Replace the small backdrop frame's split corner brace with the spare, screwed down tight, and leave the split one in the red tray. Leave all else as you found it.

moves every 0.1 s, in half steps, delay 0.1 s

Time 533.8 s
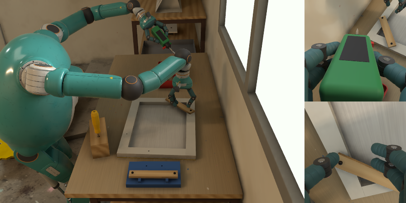C532 R525692549500600500408500539043t500469645i512529646m488529647e468641494 L506644627556557441417537457035t500526644i512474646m488474646e407626688

B485467455
B486470458
B488474462
B489477467
B491481473
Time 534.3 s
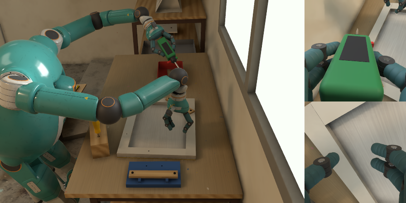C532 R517692510500600500415500552043t500469645i512529646m488529647e455641468 L510644590547557433412537470035t500526644i512474646m488474646e419626667

B493485479
B496489486
B498494492
hold
hold
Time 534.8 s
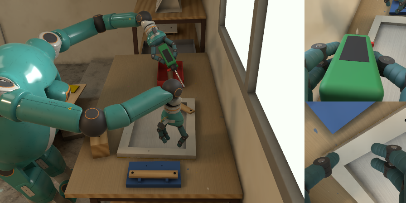C532 R511692491500600500419500558043t500469645i512529646m488529647e446641453 L509644572542557430410537476035t500526644i512474646m488474646e425626655

hold
hold
hold
hold
hold
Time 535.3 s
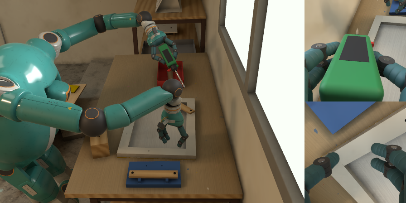C532 R511692491500600500419500558043t500469645i512529646m488529647e446641454 L510644572542557430410537476035t500526644i512474646m488474646e425626656

R485500485500516500500i500501500
R468502470500532500500
R455504457500544500500
R449502452500552502500
R445502448500554502500
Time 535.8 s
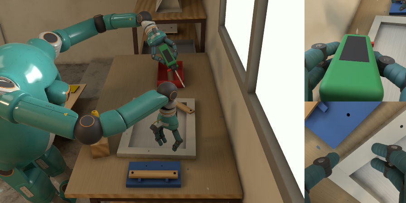C532 R505693486501600500432500573043t500469645i512530646m488529647e443643445 L509644572542557430410537476035t500526644i512474646m488474646e425626656

R445504448500556502500
R445504448500556502500
R445502448500556502500
R449502452500552502500
R455504457500546502500
